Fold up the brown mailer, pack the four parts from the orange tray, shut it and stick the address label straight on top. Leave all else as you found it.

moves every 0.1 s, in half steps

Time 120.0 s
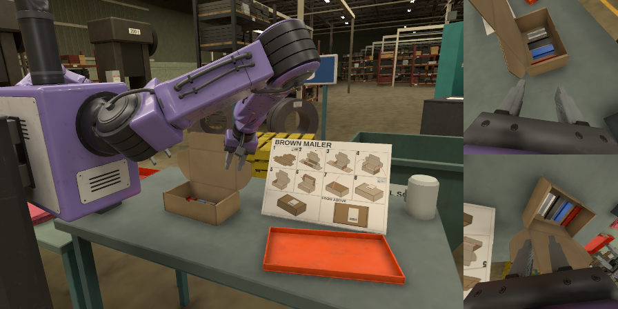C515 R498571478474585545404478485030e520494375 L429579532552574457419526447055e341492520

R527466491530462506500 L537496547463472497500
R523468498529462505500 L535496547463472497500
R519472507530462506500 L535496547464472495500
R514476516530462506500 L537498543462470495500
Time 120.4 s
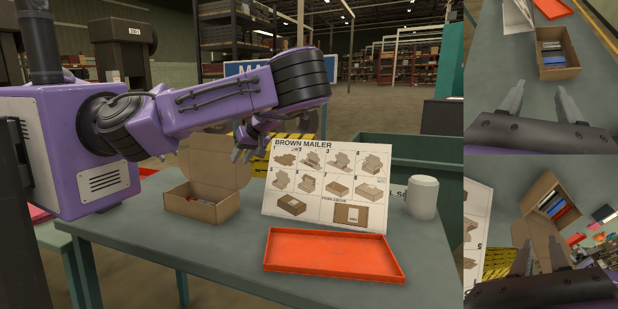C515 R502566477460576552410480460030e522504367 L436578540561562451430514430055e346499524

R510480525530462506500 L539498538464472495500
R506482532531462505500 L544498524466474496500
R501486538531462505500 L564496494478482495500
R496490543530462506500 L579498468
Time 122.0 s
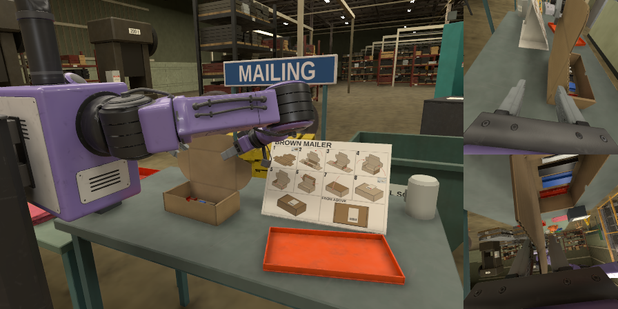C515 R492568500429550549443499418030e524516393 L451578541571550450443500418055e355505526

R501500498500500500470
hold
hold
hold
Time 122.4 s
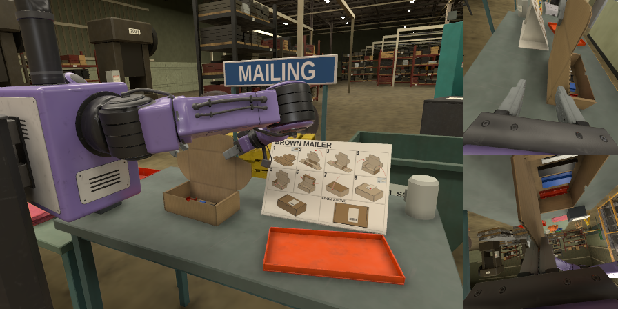C515 R492568500429550549443499418006e524516393 L451578541571550450443500418055e355505526

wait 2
L488500480
L479498461e463488497
L480498443
L492498436
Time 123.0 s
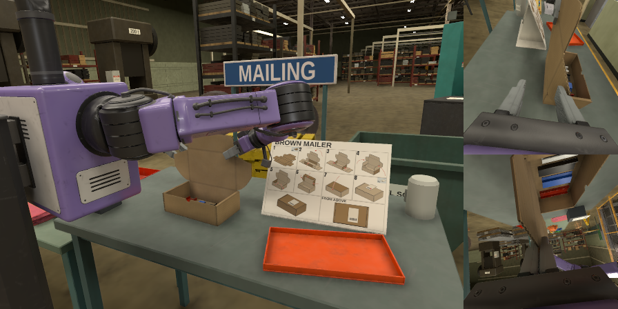C515 R492568499428550548444499417006e524516393 L449578536571550451443500418054e351504525

L513498435
L529500438
L537500445
L539500454
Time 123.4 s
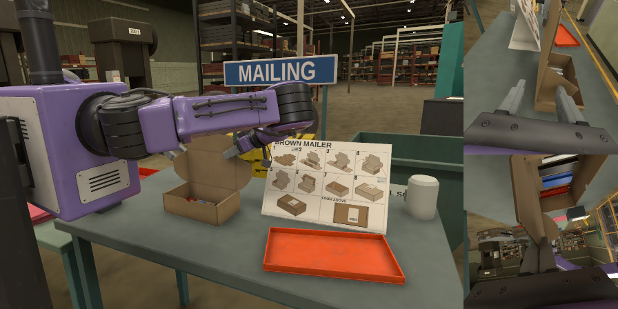C515 R492568499428550549444499417006e524516393 L452577526571550450443500418055e350502525

L537500467
L536498478500498500493
L532500485
L529500492500500500482
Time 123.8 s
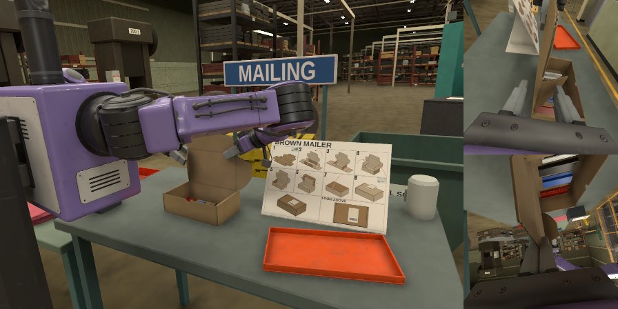C515 R492568499428550549443499418006e524516393 L458577521571550450443500418048e354501525

L523500498500506500500
L519500503500510500500
L513500502500510500500
hold
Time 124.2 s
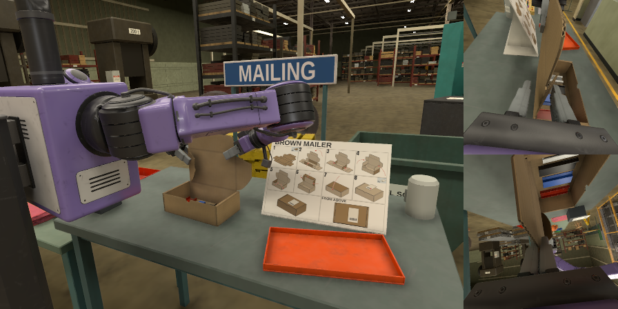C515 R492568499429550549443499418006e524516393 L461577521568550447439500421037e359502525

hold
L500500500500500500486
hold
hold
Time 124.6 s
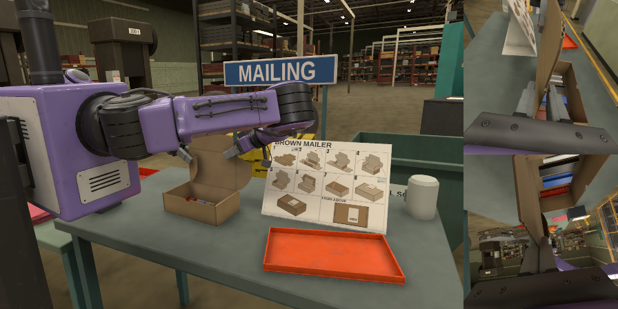C515 R492568499429550549443499418006e524516393 L461577520568550446438499421023e359502525

hold
L499500502500498500476
hold
hold
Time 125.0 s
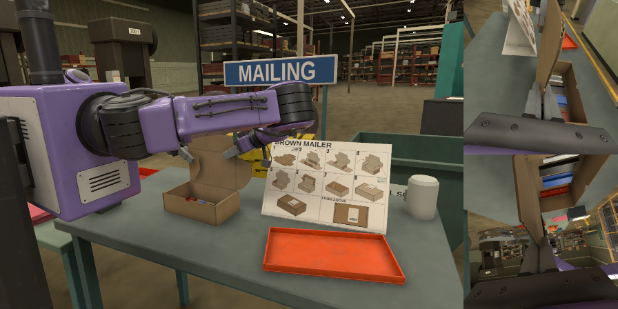C515 R492568500429550549443499418006e524516393 L461577520568550446438499421007e359502525

hold
R499500502500500500524
hold
hold
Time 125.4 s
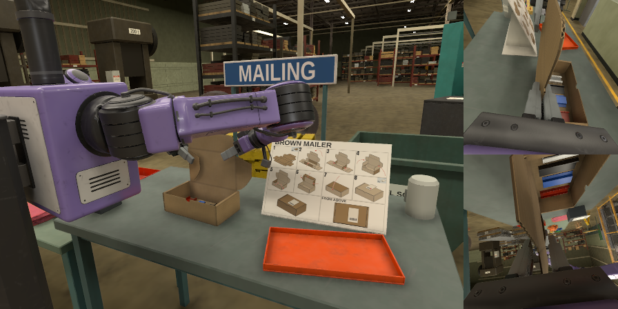C515 R492568500429550549443499418030e524516393 L461577520568550446438499421007e359502525

R500500500
R504496496
R528478480
R557460466e505496462
R578452470497502496500e504490466
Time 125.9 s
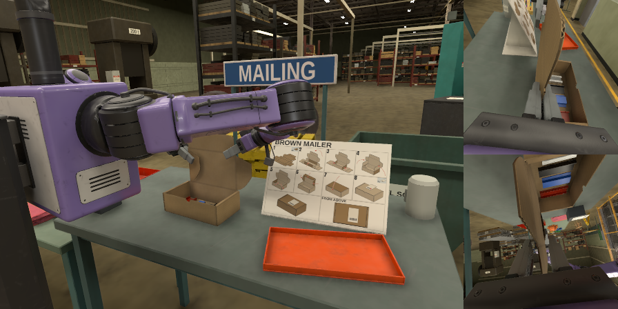C515 R494567498429550549443499418030e524515390 L461577521568550446438499421007e359502525

R582462483496506494470e502488487
R570500495492510489500
R557542493487516485500
R543578481485518481500
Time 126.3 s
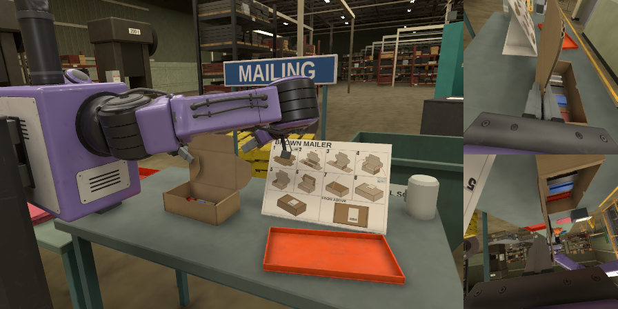C515 R508563495434556551439499421000e525513388 L461577520568550447439499421007e359502525

R534590468485518481500
R507568454487512482500
R479534447487506485500
R451506455489502486500
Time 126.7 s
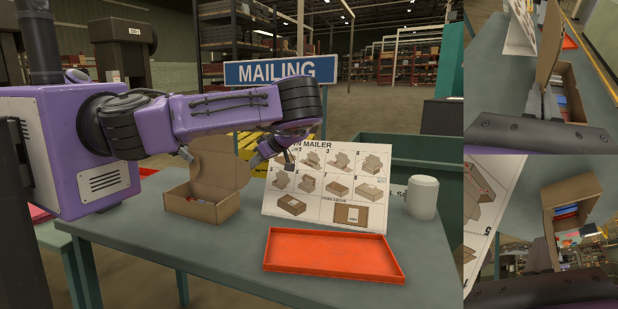C515 R511576488445566551432500426000e525512382 L461577521568550446438499421007e359502525

R434498467488500487500
R422498490488500487500
R420500507487498489500e496470518 L502500501501498498500
R434504503489498490500e496478516 L496500491513498491500
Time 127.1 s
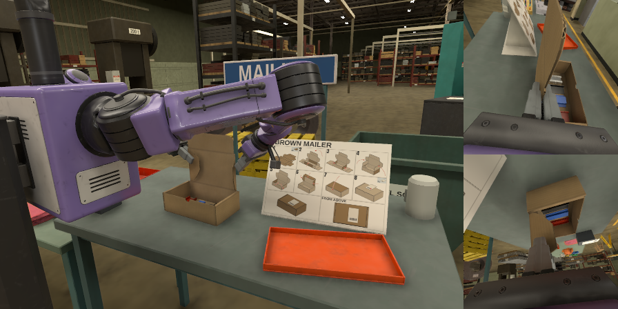C515 R500576484451574546432500427000e524507380 L461577520568550446438499422007e359502525

R454510486492498494500 L489502481525498481500
R470516471496500496500 L482504473536498473500
R477520466497500496500 L480506468538498472500
R478524469497500496500 L481510470539498471500
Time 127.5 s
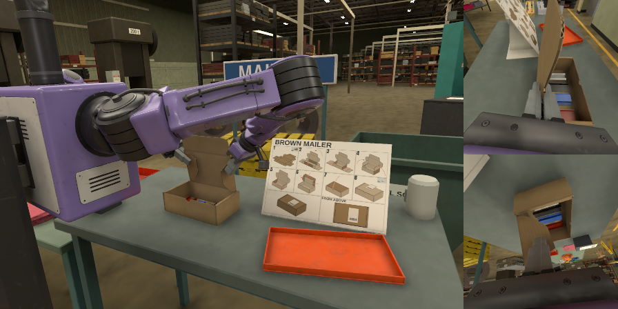C515 R493578481454577543432500426000e524505379 L458578517574550456440521423007e351502525

R479528471496500496500 L483512471539500471500
R480532472 L482516473539500471500
R482534473495500497500 L483518471539500471500
R485536477496500496500 L482520473538500470500
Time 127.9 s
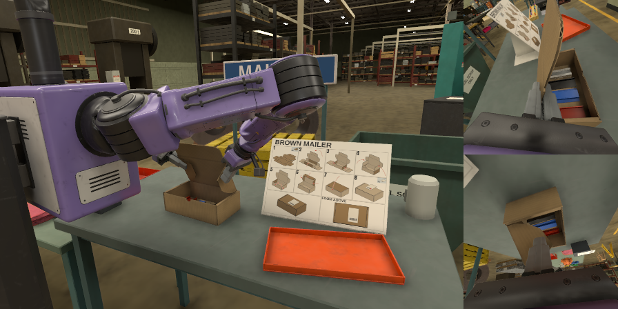C515 R490582476455579542432500426000e524505377 L455580513581547466445545430007e339509525

R486536479496500496500 L484522474538500470500
R487538482496500496500 L485524477538500470500
R488530483496500496540 L486524479536500473500
R496486487493498487540 L489518486525500481500
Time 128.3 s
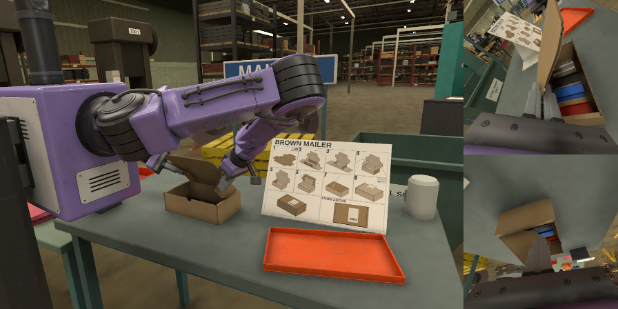C515 R487589472458582539432500427009e524505378 L453584508589539477456571445007e329525522

R504432488491496478540
R509390491488494470540e477424493
R508378493485494468540e472418493
R505384498485496468516e468418506
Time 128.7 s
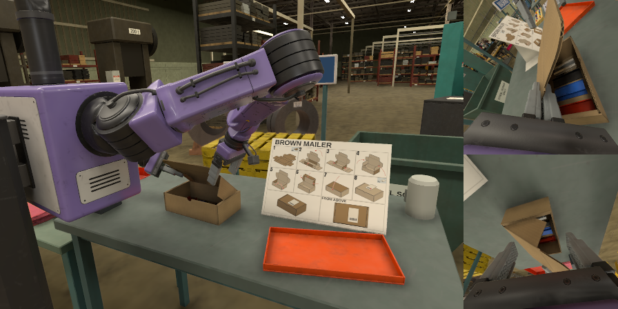C515 R488578471467588534434505425089e521494376 L452585507591537480458576450007e326529521

R496398509485496468500e462414528
R471430530486496466500e453412566
R446462554486494466500e442416607
R426490572485496468500e426424638
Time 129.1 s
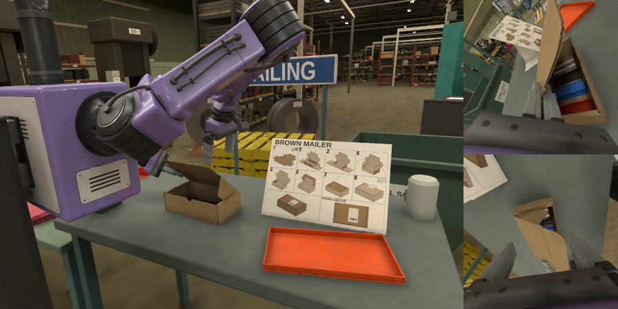C515 R486562473485595525437510423094e513480385 L452585507591537480458576450007e326529521

R416504583487496469500e411438650
R412510586487496469500e398456650
R414512582488494470500e395472638
R437508558493496479500
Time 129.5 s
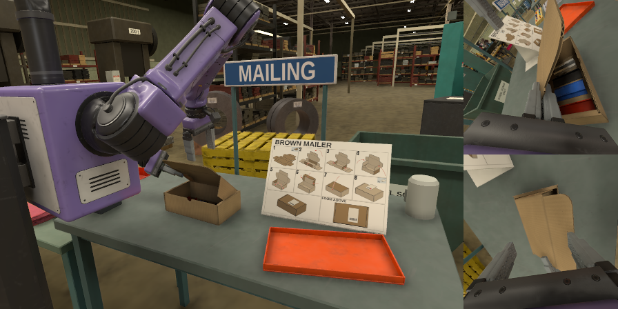C515 R470563489505599516443516420094e497471411 L452585507591537480458576450007e326529521

R467504530496498489500
L498500499501500498500
L500500500501500498500
hold
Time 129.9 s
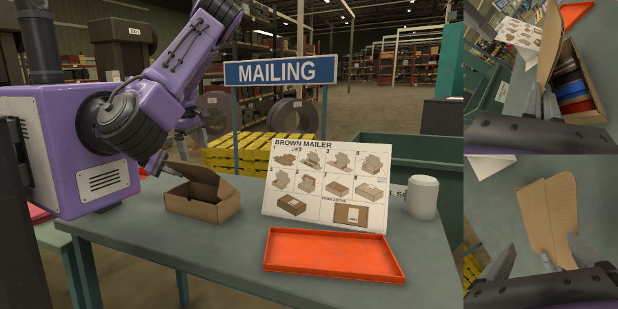C515 R466563492510599514444517419094e491470417 L452585507591536480458576450007e326529521

hold
R502516501500498500500
R504534497500494500500
R500548491
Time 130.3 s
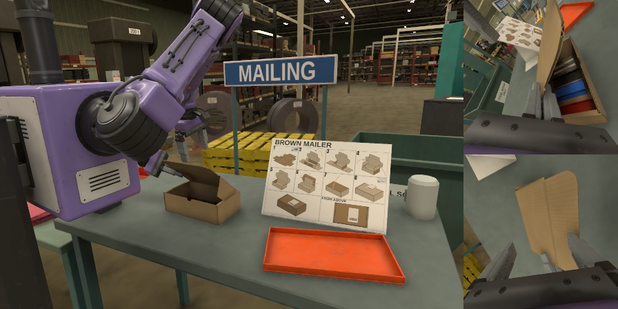C515 R466565492510599514445517418094e492471418 L452585507591536480458576450007e326529521

R494552486
R494554490
R497558496
R504556504e501524525
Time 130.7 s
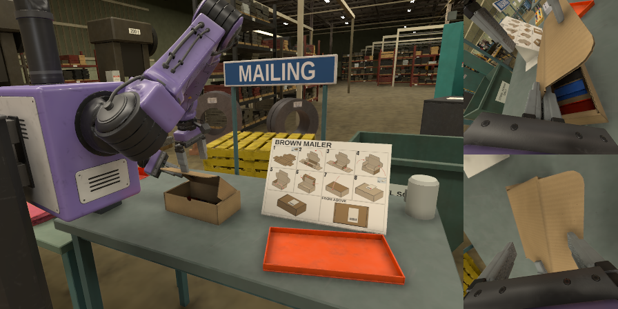C515 R465574490509599513446516417094e492473421 L452586507591536480459576450007e326530521

R510552512
R515544519
R519538525
R522530531
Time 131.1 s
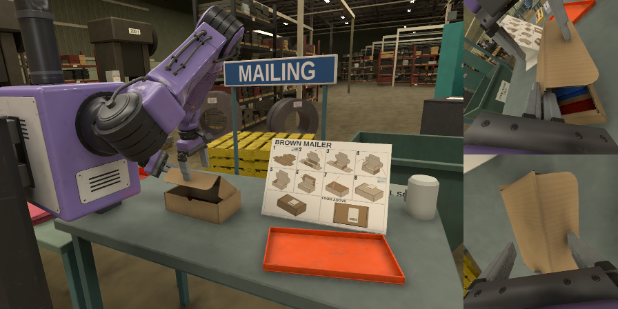C515 R466581492509599513446515417094e492478425 L452586508591536481459576450007e326530521

R523524534
R520514528
hold
hold
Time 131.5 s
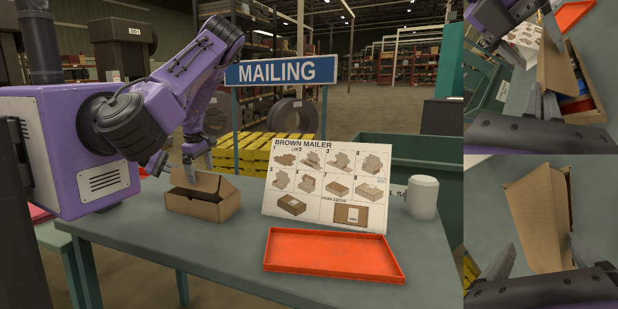C515 R469585496509599513446516417094e492481427 L452585508591536481459576449007e326530521

hold
R500512500503498499500 L496506489507504495500
R496528496503496499500 L496512487514504489500
R493544492 L493516483521502486500
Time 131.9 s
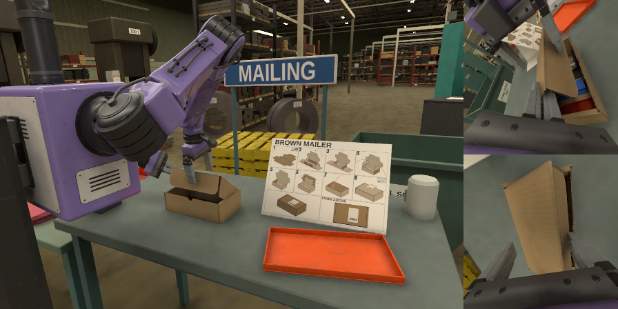C515 R469586496508599514447516417094e492481428 L452586507592534482461579452007e325533520

R491546487 L493518483522502487500
R485516477e496494500 L494518486522502487500
R477484462e496472482 L496518487522504487500
R465484444e488464480 L495520488522502487500
